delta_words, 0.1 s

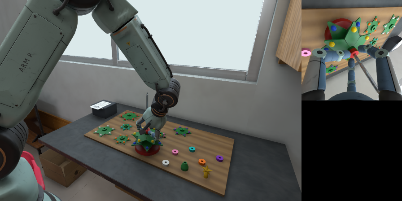R -9 375 602, -26 85 46, -42 -53 74, 27, tips 0 -12 132, 22 13 146, -25 13 147. Base. Camera 482, 0 36 93, 100 0 0

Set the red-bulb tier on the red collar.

R right 0 open 3t500500500i503502501m500501499 B500500500
